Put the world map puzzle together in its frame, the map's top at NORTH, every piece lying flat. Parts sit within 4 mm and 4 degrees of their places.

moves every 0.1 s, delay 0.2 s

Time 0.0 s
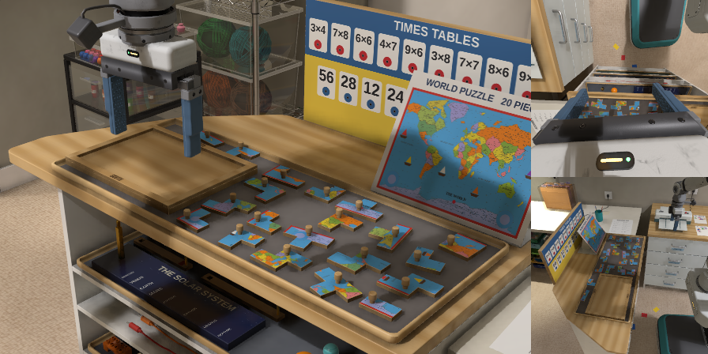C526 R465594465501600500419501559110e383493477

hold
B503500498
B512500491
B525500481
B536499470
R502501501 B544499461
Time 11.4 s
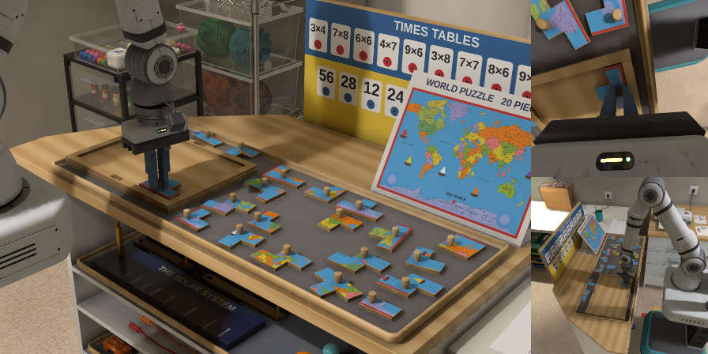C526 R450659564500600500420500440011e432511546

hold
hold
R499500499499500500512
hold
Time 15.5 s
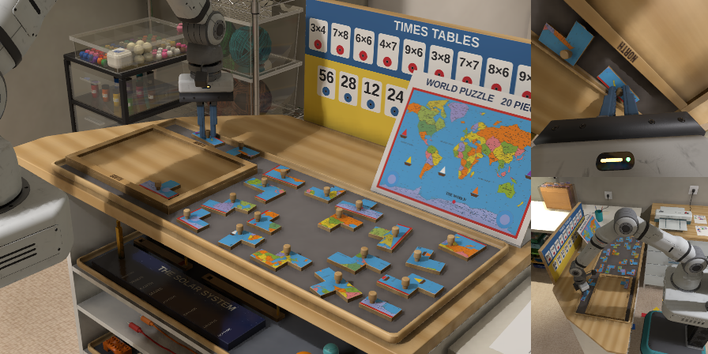C526 R469662630500600500400500494010e434537576

R499499499
R499491499
R500480499
R500469496500504500500
R500465489500509500500
R499467479500517500500
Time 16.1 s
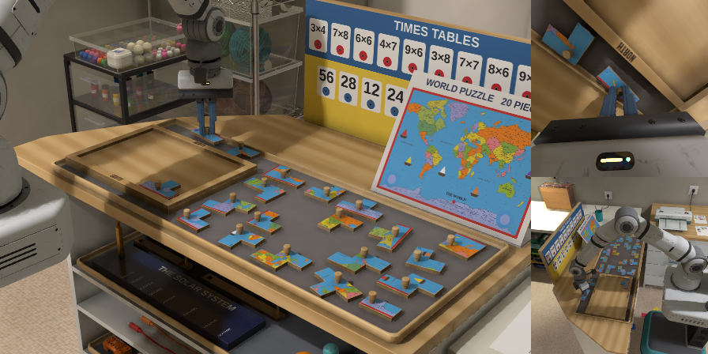C526 R469657630500600500400500494010e432533573

R499472469499524500500
R498479459499528500500
R498485453500530500500
R498492449500531500500
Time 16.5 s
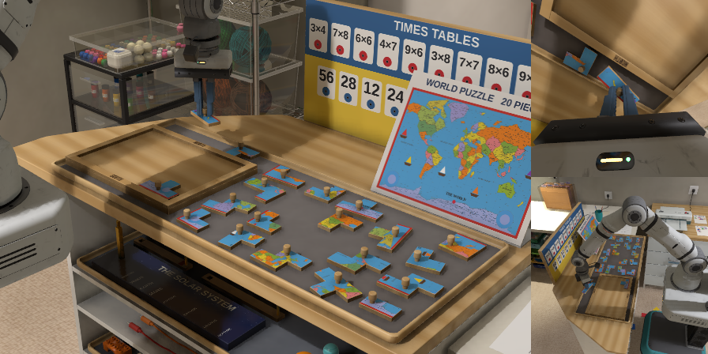C526 R468645621500600500402500520010e429521563

R498497449499531500500
R497500449499530500500
R498500449500530500500
R498501449500530500500
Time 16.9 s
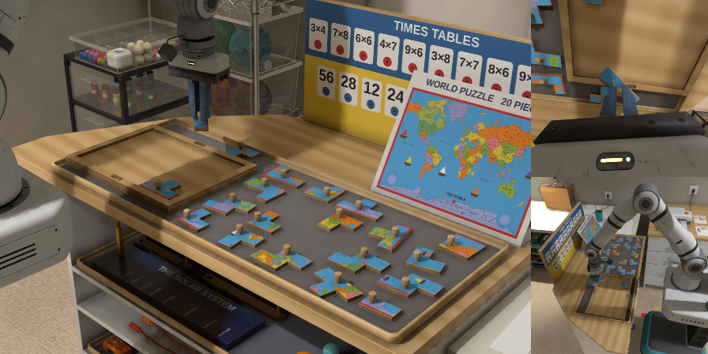C526 R467642601500600500419500559010e428513552

R498504450499531500500
R498508455499531500500
R498511461500529500500
R498512471500524500500
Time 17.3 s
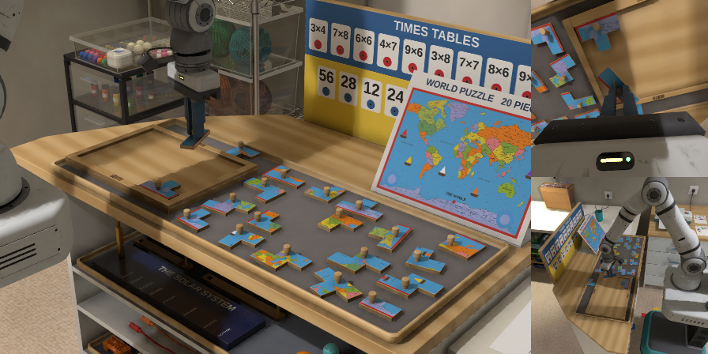C526 R466643580500600500451500587010e429508543

R499511480499518500500
R500507490499510500500
hold
hold
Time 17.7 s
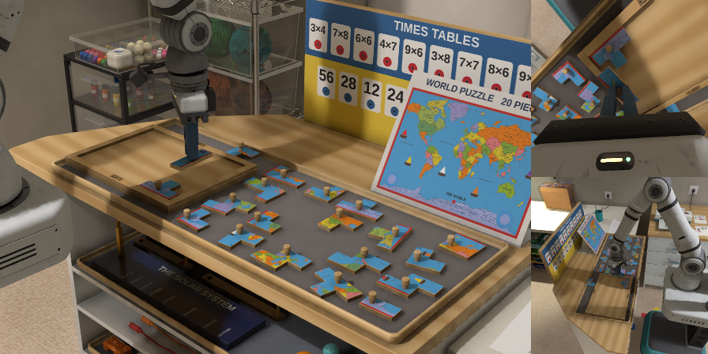C526 R465648570500600500481500598010e431508541

hold
R499509500
R499518500
R500523500
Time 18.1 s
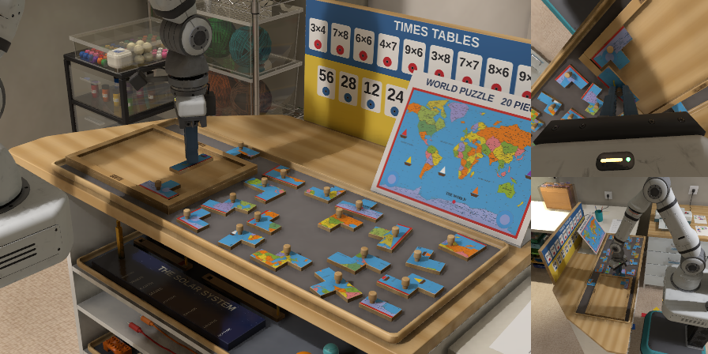C526 R465649569500600500482500598010e432509541

R500520500
R500515499
R500510499
R500505499
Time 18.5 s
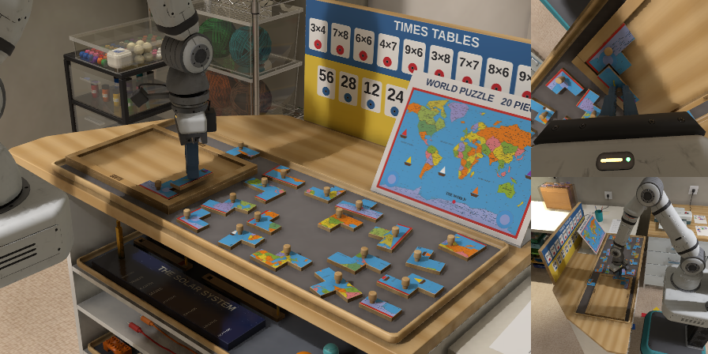C526 R465657569500600500482500598010e437514546

R500502497
hold
R500501498
hold
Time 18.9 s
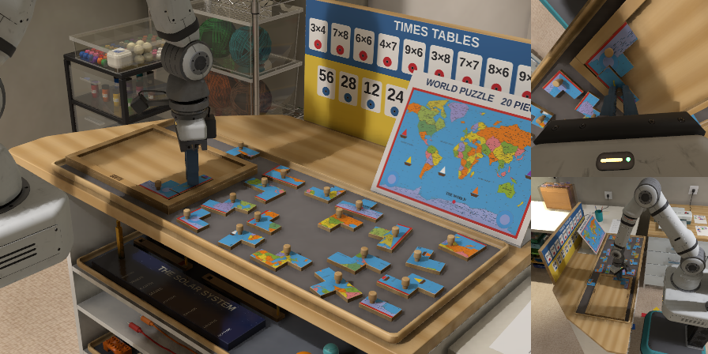C526 R465659569500600500482500598010e438514546

hold
hold
R499500499500500500512
hold
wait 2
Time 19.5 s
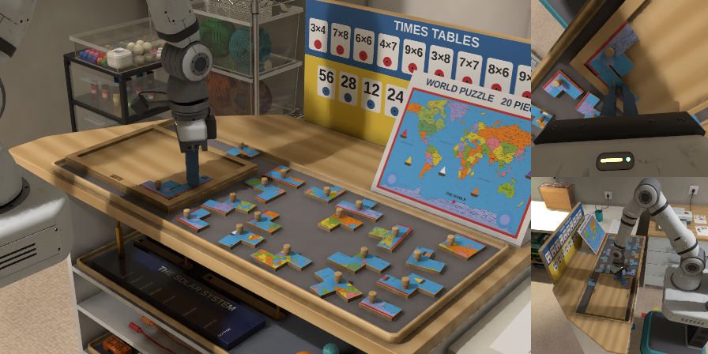C526 R465659568500600500482500598014e438514546

hold
hold
R500494500
R500485500
R503479500500502500500
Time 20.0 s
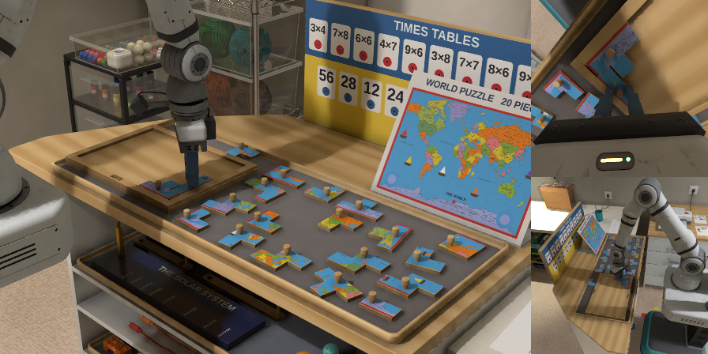C526 R465659568500600500482500598022e438514546

R508480501500504500500
R518485502500507500500
R528490504500511500500
R539496505500514501500
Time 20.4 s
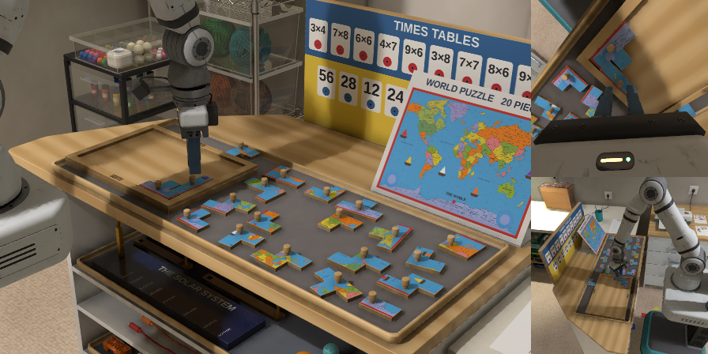C526 R469651569500600500487500599022e434510542

R548500506500516500500
R551503507500516500500
R547505506500516500500
R537506505500515500500
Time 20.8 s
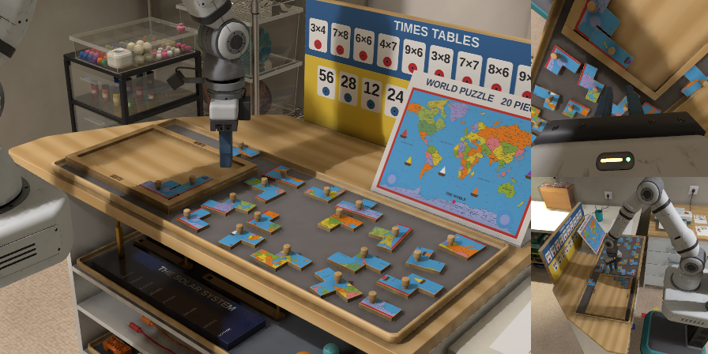C526 R486650571500600500508500600022e443515541

R526507503500512499500
R515505502500507499500
hold
R502500500500501500500
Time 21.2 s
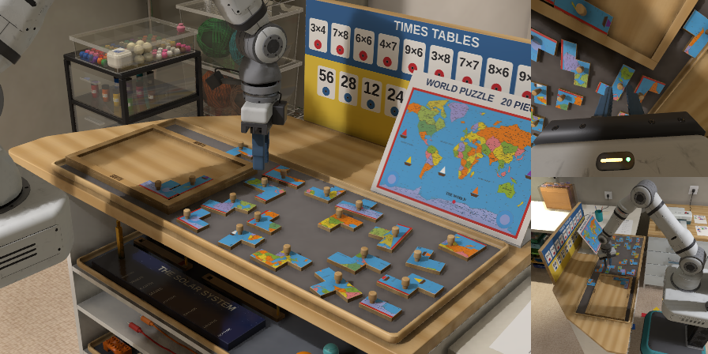C526 R498653572500600500524500597022e449521542

hold
hold
R500505500
R500511499
R500517499
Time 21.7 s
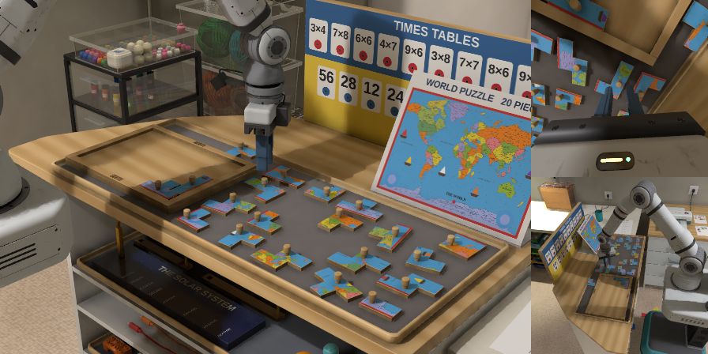C526 R499653572500600500525500597022e450521543

R500519500
R499516500
R499512500500500500484
R500506500
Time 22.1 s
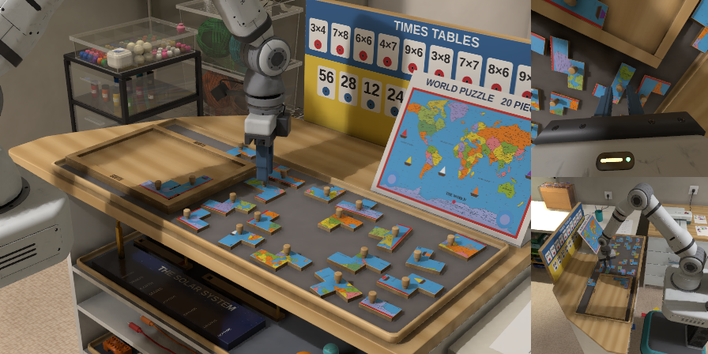C526 R499660572500600500525500597022e453526545

hold
hold
hold
hold
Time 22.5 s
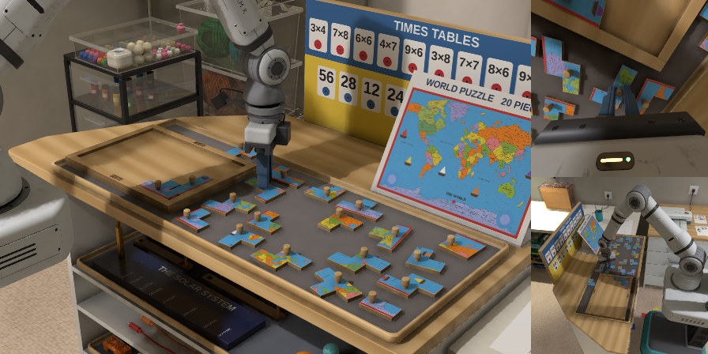C526 R498662572500600500525500597011e454527545

R500498500
R500491500
R499481500500499500500
R497473500500496500500
R494469500500491500500
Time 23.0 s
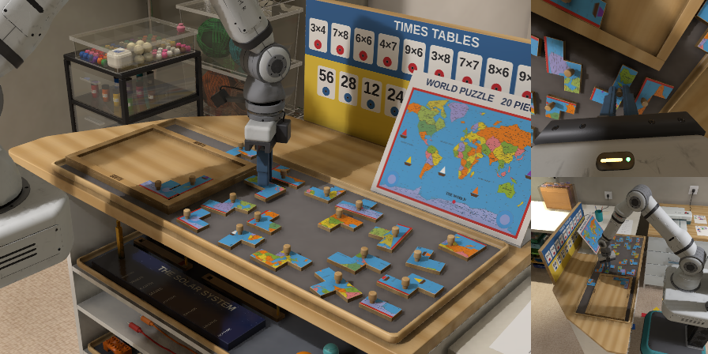C526 R498659572500600500525500597011e452524544

R490471502500484500500
R486475503500478500500
R481482504500473500500
R478487504500471500500
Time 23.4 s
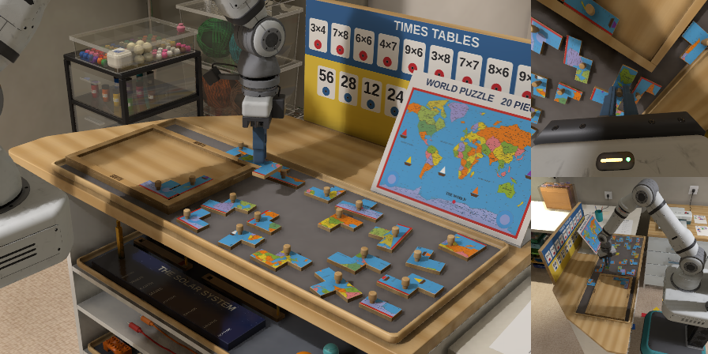C526 R495647573500600500505500600011e445517541

R476493504500471500500
R476497505500471501500
R476500505500471501500
R476500505500471500500
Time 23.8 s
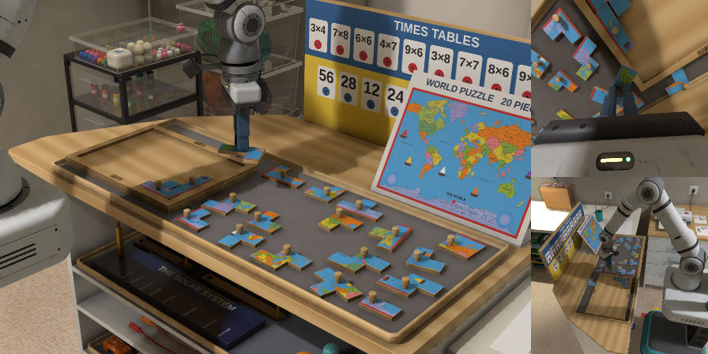C526 R486644575500600500465500594011e439513541

R476500504500471500500
R476500504500471500500
R476501505500471501500
R476503504500471501500
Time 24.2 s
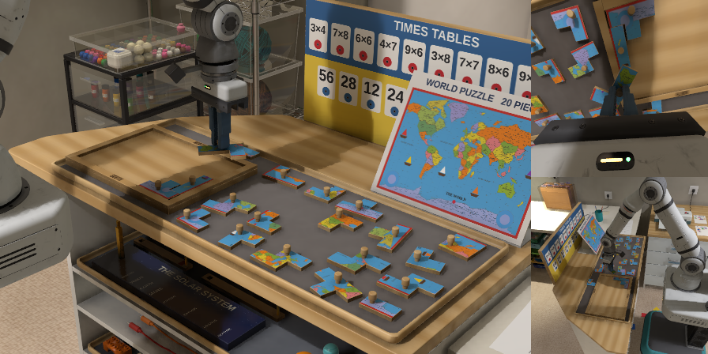C526 R476644577500600500431500572011e434510542

R478505504500471501500
R482507504501472500500
R486509503501477500500
R491508501500483500500
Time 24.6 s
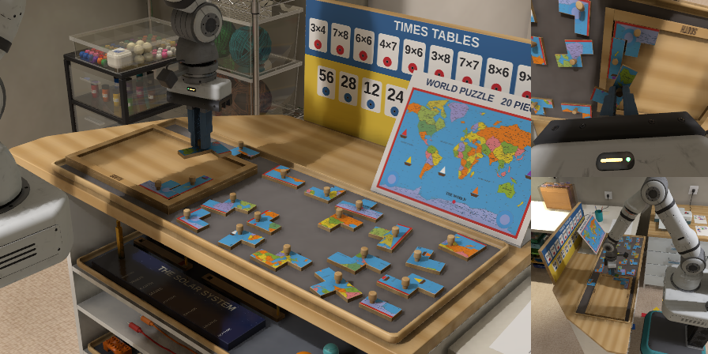C526 R467646579499600500408500539011e431509544

R495505500500491500500
hold
hold
R501500500500500500500
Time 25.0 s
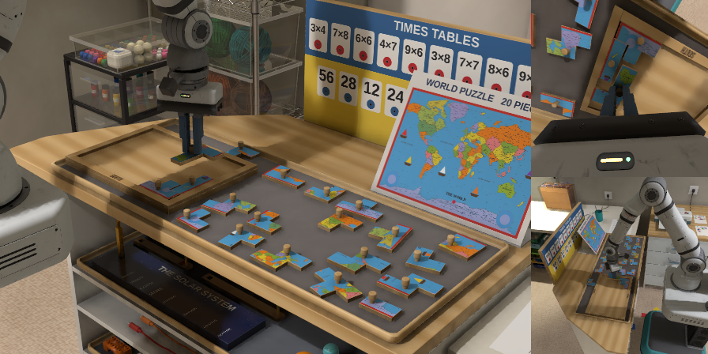C526 R465648579500600500403500524011e430510545

hold
R500505500
R500513500500499500500
R500520500
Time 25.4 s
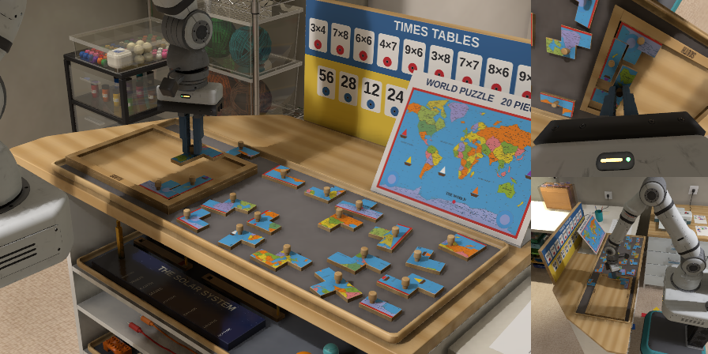C526 R465649579500600500403500524011e431510546

R501521500
R500517500
R500513500
R500508499
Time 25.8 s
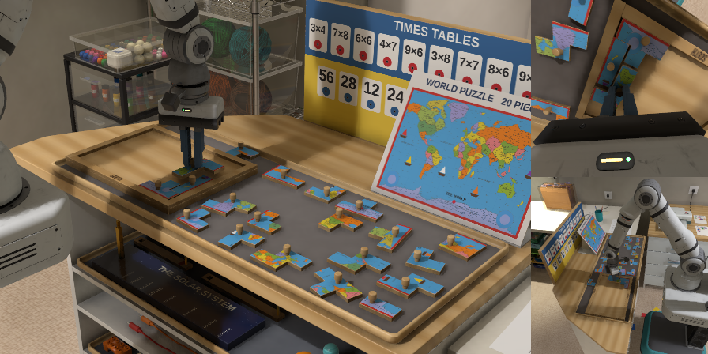C526 R465657579500600500403500523011e435515550

R500504498
R500501497
hold
hold
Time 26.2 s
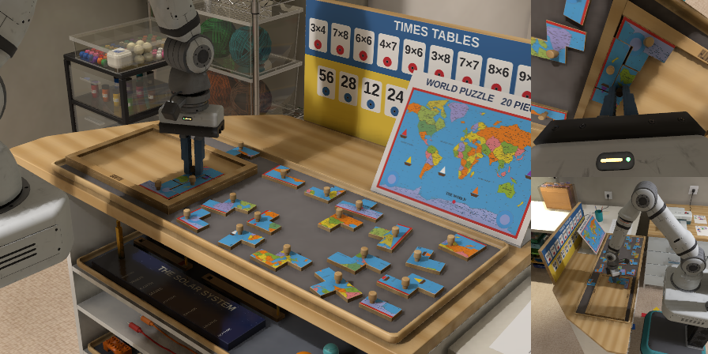C526 R465659578500600500403500523011e436516551

R500500499
hold
hold
R500500499499500500512
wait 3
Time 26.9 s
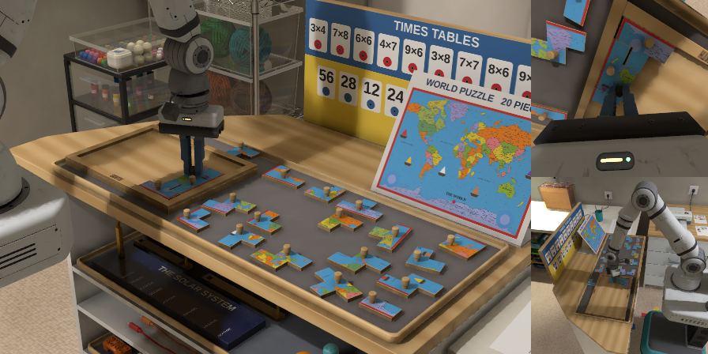C526 R465659578500600500403500523013e436516551

R500495500
R500485500
R502479498501501500500
R506479494500504500500
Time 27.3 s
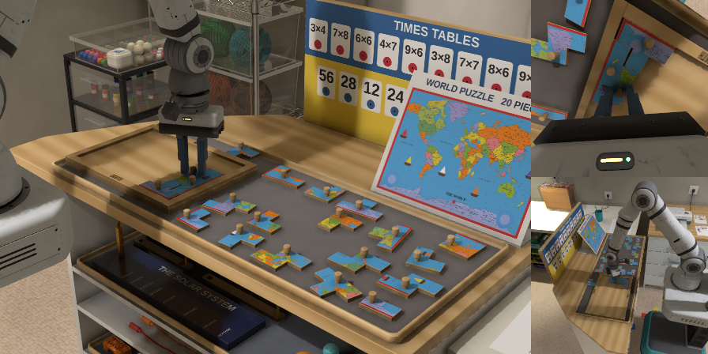C526 R465658578500600500403500523023e435515550

R515485489500509500500
R524490483500513500500
R533495475500516500500
R540498469500518500500
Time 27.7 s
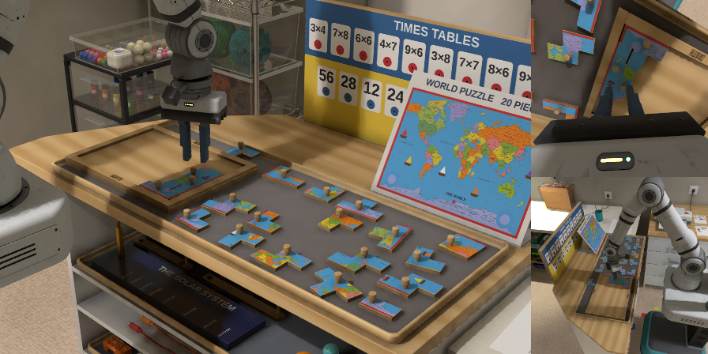C526 R469651575500600500405500531023e435511544

R545500466500519500500
R547501465500520500500
R547500465499520500500
R547500465499519499500
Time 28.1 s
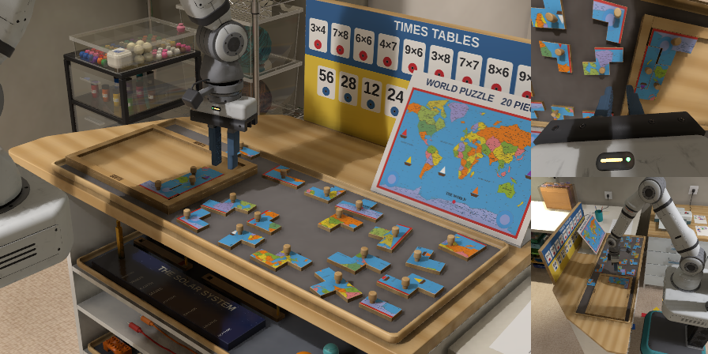C526 R485650563499600501415499553023e443513536

R546500465499519499500
R546500465500519499500
R546500465500519500500
R547500465500519500500
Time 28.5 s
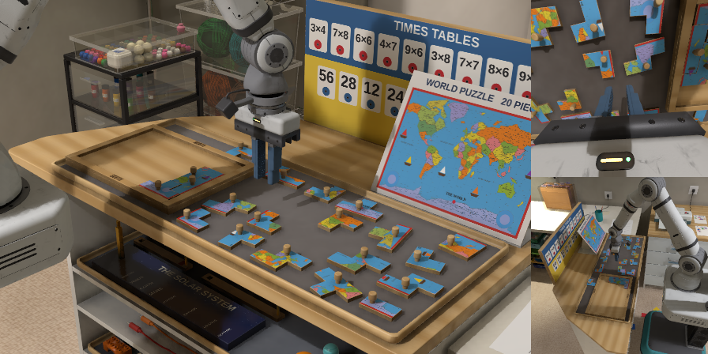C526 R504650549500600500433500574023e453518528

R547500465499519500500
R546500465499519499500
R546499465499519499500
R547499465500520499500
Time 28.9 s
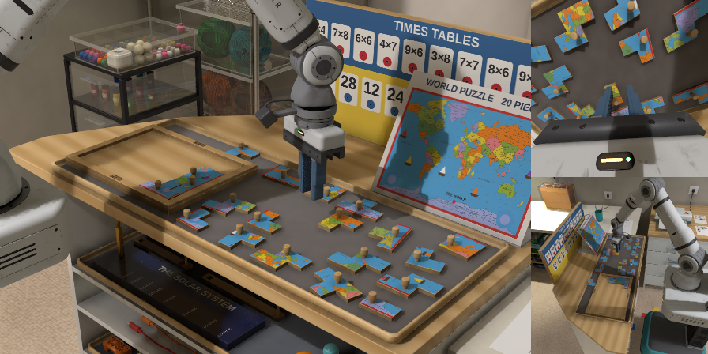C526 R522650534499600500455499589023e462524520

R547500465500520500500
R546502465500519500500
R543504467500519499500
R539505471500519499500
